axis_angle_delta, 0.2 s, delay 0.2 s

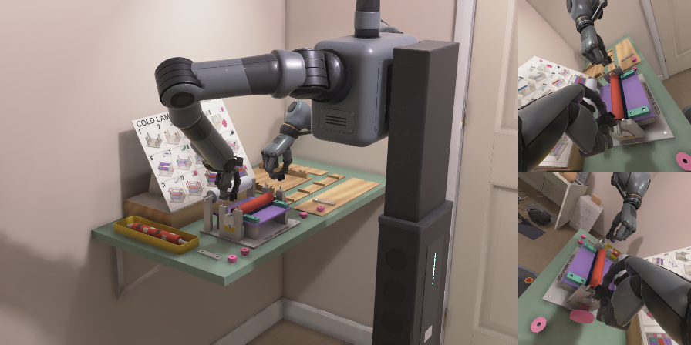R 414 -139 129, 1 6 -100, 21 98 6, 5, tips 16 30 107, 25 59 109, 6 45 64, -13 42 57. L 417 95 132, 3 -6 -100, -33 94 -7, 5, tips 17 -30 107, 25 -59 109, 6 -45 64, -14 -42 57. Base. Camera -739 1518 799, 56 -77 -31, -81 -59 0

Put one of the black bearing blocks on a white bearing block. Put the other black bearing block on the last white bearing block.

right position: 0.6 1.9 -1.0; rotation: 0.61 -0.79 0.00 0.5; gripper: 0.0; thumb: 0.4 1.8 -0.9; index: -0.1 -1.8 -1.2; middle: 0.0 0.0 0.0; ring: 0.0 -0.1 0.0
left position: 0.5 -1.0 -1.3; rotation: 0.03 -0.04 -1.00 7.8; gripper: 0.0; thumb: 0.4 -1.9 -0.9; index: -0.1 1.8 -1.1; middle: 0.0 0.0 0.0; ring: 0.0 0.1 0.0
base: 0.0 0.0 0.0
